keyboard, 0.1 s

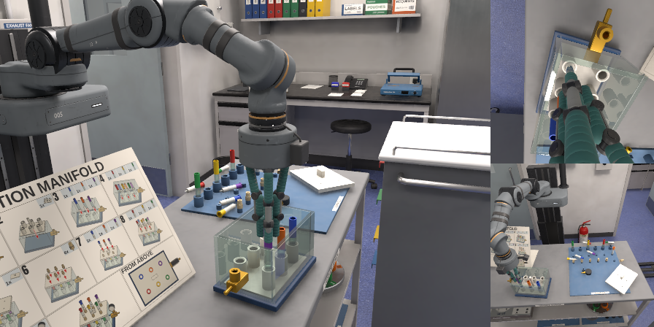R 33 369 711, 0 100 1, -87 0 -49, 15. Base. Camera 509, -1 31 95, 100 3 0

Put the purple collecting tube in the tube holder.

> f7 x6
